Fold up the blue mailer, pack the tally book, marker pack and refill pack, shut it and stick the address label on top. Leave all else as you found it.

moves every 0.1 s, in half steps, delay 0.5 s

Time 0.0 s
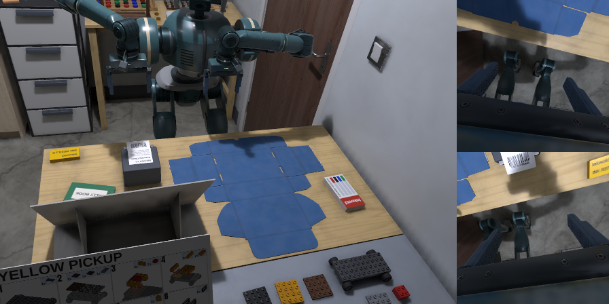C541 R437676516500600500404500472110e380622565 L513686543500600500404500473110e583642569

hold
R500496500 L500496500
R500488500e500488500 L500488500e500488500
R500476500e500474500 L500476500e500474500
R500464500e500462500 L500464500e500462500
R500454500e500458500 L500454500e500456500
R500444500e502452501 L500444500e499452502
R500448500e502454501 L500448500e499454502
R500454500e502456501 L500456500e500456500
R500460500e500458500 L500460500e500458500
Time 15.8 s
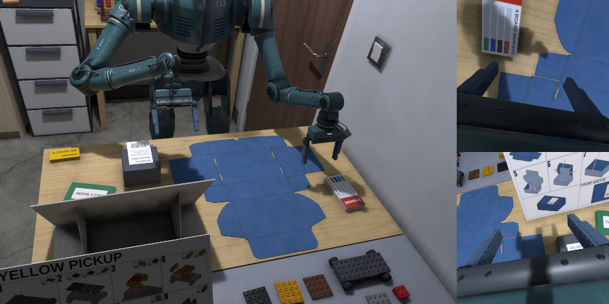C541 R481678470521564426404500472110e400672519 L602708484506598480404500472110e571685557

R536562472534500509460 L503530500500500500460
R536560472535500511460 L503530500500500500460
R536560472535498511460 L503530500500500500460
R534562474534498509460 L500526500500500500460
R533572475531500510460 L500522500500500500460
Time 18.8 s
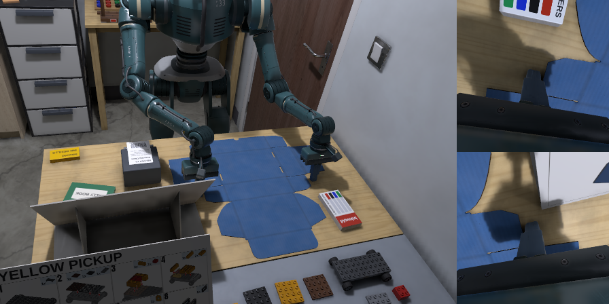C541 R502730453505598479404499472000e442673512 L603731483507598480404501471000e569689562

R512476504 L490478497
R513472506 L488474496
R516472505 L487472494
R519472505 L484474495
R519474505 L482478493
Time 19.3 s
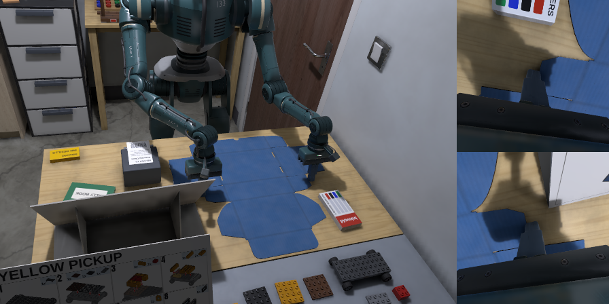C541 R505729453505598480404499472000e444672512 L601730483507598481404501471000e567689561

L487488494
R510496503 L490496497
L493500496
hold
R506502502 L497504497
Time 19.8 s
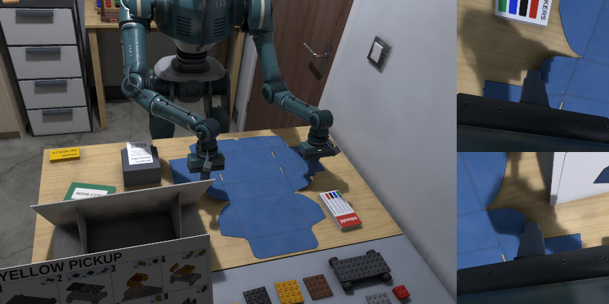C541 R506722454505598479404499472000e443670511 L599724483507598481404502471000e567689560

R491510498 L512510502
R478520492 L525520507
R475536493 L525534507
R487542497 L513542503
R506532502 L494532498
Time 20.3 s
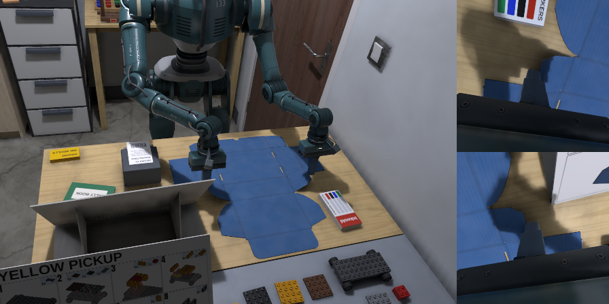C541 R507721454505598480404499472000e444669510 L599722482507598481404501471000e567688560

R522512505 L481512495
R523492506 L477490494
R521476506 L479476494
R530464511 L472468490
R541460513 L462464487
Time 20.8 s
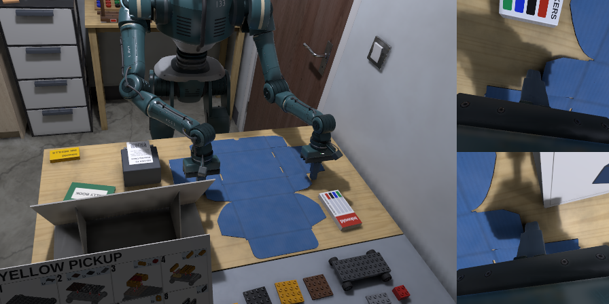C541 R503728453506598480404500471000e441672512 L603730483506598481404500472000e569689561

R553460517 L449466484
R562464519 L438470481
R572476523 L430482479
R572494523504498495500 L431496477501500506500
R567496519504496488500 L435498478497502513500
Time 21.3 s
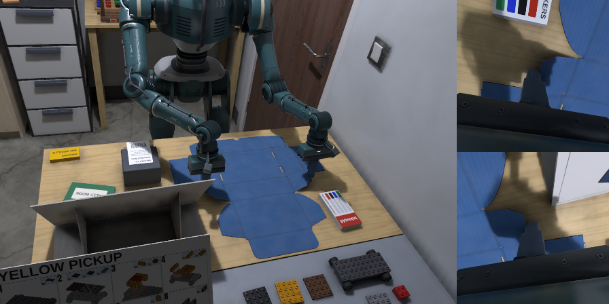C541 R507724454504598479404498472000e445670511 L599725482508598481404502471000e567689561

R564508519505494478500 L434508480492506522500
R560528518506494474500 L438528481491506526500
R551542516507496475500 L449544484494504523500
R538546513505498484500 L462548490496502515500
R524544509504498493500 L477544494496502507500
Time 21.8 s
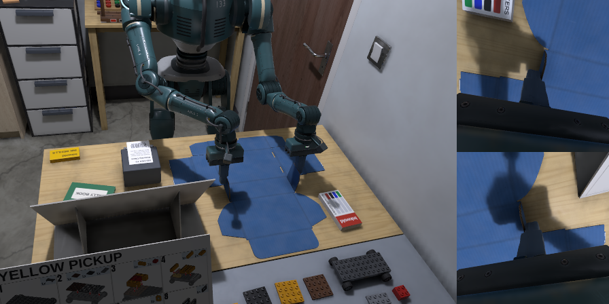C541 R522717458507598481404501471000e455666512 L584718478505598480404499472000e561689557

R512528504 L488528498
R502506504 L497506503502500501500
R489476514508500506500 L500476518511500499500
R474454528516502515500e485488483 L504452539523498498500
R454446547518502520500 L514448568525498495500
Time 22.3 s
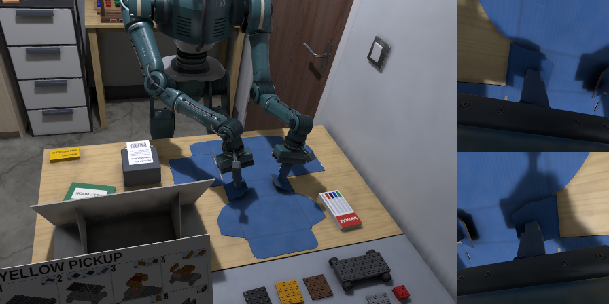C541 R535725462525596486407520468000e461668516 L571727474487596475405481476000e555690557

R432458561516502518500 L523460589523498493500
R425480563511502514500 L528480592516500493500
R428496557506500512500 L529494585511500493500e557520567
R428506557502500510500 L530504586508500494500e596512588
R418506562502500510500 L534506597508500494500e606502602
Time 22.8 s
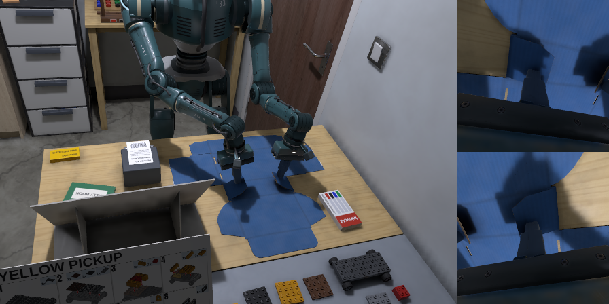C541 R533721467519598493406516470000e462667515 L570723479487598484405484474000e555690556

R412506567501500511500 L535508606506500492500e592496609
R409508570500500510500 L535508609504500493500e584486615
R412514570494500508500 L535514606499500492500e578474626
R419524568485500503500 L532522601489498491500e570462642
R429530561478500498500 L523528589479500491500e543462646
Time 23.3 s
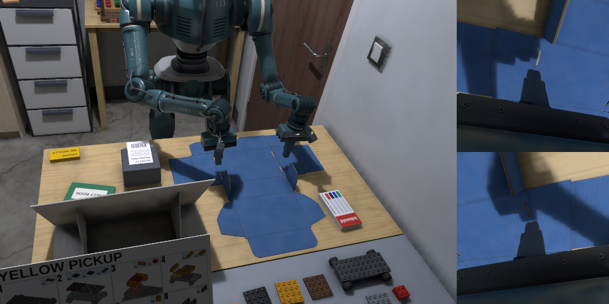C541 R514718483508600499405508471000e445676515 L578719502494600495404493472000e566694570

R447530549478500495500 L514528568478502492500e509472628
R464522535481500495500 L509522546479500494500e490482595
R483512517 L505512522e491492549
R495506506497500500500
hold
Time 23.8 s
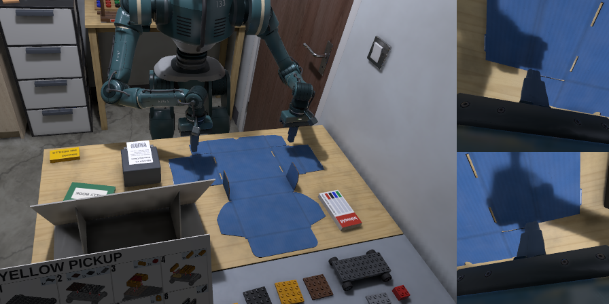C541 R492722500503600491404501471000e422685523 L586723529502600492404500471000e588690602

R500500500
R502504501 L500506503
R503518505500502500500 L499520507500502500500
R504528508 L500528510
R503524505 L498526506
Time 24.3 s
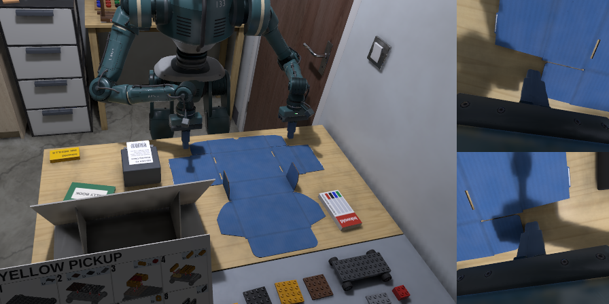C541 R486726506506598480404500471000e410688530 L588727537506598480404500471000e588685622

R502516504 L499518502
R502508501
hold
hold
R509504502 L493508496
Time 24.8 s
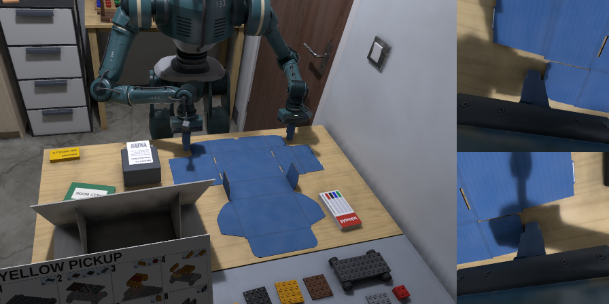C541 R486729507506598480404500472000e410689532 L588731539506598480404500472000e587686624

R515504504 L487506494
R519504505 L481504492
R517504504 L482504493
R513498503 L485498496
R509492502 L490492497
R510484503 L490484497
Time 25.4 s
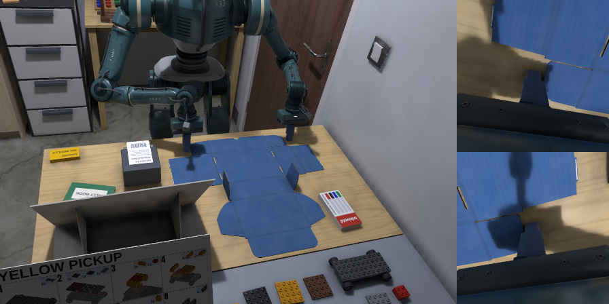C541 R487730508505598480404499472000e411689532 L587731539507598480404501472000e587686624

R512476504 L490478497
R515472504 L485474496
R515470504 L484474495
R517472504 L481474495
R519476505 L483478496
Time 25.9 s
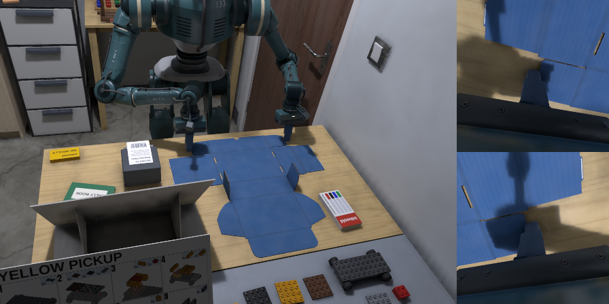C541 R489730508504598480404498472000e414690532 L585730538507598481404502472000e586687623

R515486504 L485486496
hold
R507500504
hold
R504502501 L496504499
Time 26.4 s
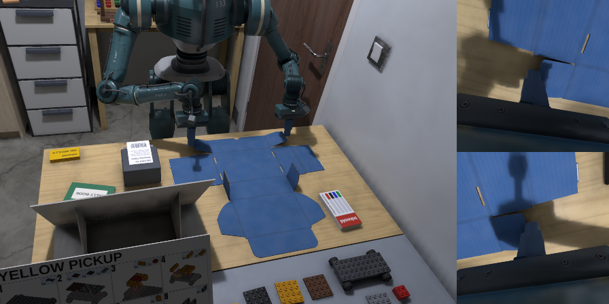C541 R490723508504598480404498472000e416689530 L584724537508598481404502472000e587686621

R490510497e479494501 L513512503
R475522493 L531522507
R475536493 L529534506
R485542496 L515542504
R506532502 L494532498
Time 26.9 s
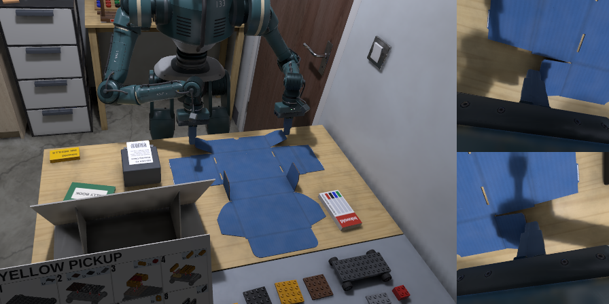C541 R491721509504598480404499472000e417689529 L583722537507598481404501472000e588686620

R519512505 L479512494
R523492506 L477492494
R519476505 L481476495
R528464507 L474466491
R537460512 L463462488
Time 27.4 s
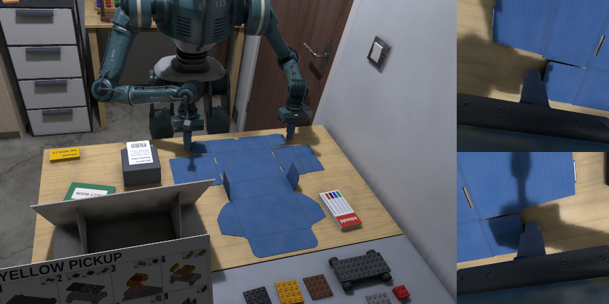C541 R487729507506598480404500472000e411689531 L588730538506598480404500472000e587685623

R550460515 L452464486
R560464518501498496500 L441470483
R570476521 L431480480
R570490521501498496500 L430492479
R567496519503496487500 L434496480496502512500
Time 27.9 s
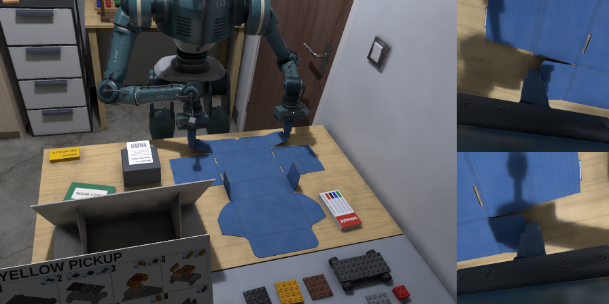C541 R491724509504598480404498473000e416689530 L583725537508598481404502472000e587687621

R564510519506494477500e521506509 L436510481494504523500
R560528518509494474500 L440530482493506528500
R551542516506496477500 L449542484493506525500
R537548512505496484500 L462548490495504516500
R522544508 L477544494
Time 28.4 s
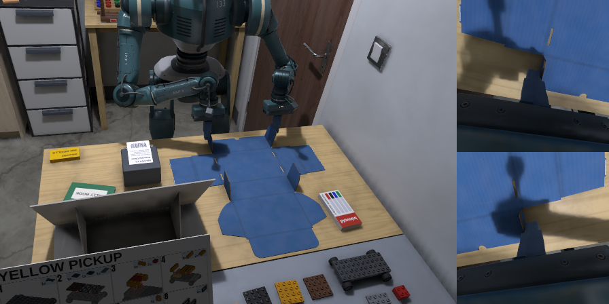C541 R506717513507598480404501472000e431690528 L569718533506598480404500472000e584691612

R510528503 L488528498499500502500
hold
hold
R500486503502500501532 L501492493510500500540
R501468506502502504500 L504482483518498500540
